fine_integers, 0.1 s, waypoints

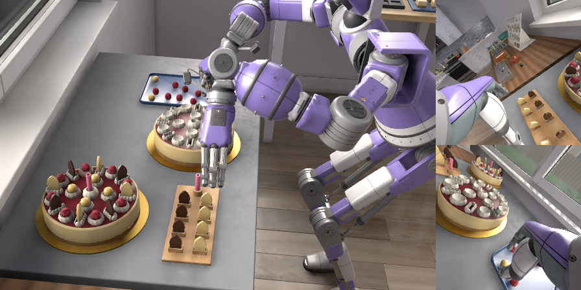R 498 -92 854, 0 1 -100, 94 33 0, 25, tips 15 19 125, 15 74 125, 6 43 74, -10 40 66. L 561 442 983, -1 0 -100, -18 -98 0, 96, tips 15 12 123, 21 -106 124, 4 -106 125, -13 -107 122. Base. Camera 678 1414 1756, -11 -80 -59, -99 10 4
49799,-9176,85359,-18140,-25594,-48,2456,1484,1898,12454,1496,7388,12534,625,4320,7427,-1022,4029,6607,56063,44227,98293,31276,-2909,-82,9600,1507,1203,12307,2107,-10568,12423,400,-10621,12530,-1251,-10690,12154,0,0,0

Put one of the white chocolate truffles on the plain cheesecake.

49901,-9460,85294,-21809,-22560,42,2461,1518,1812,12446,1446,7392,12533,569,4326,7406,-1021,4028,6666,56063,44221,98298,31311,-2979,-39,9600,1507,1203,12307,2107,-10568,12423,401,-10621,12530,-1251,-10690,12154,0,0,0
